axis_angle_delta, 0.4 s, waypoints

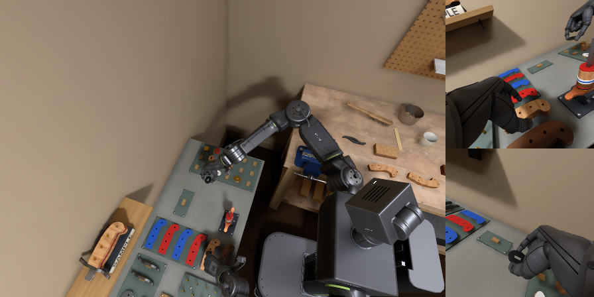R 592 -171 111, 5 42 -91, 100 -6 3, 14, tips 13 21 104, 13 57 105, 5 37 53, -8 35 47, -18 35 43. L 474 122 83, 0 -40 -92, -99 12 -5, 24, tips 13 -14 104, 13 -64 106, 6 -36 62, -8 -34 55, -18 -33 50. Base. Camera 409 237 1122, 14 -50 -86, -97 -25 -1

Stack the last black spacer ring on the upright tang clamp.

right position: -7.7 7.8 5.9; rotation: 0.38 -0.01 0.93 0.7; gripper: 0.0; thumb: 0.1 1.3 -0.4; index: 0.3 -1.4 -0.4; middle: 0.0 0.0 0.0; ring: -0.1 0.1 -0.1; little: 0.1 -0.1 0.1
left position: 0.0 0.1 0.0; rotation: 0.88 -0.35 0.31 0.1; thumb: 0.0 0.0 0.0; index: 0.0 0.0 0.0; middle: 0.0 0.0 0.0; ring: 0.0 0.0 -0.1; little: 0.0 0.0 0.0
base: 0.0 0.0 0.0
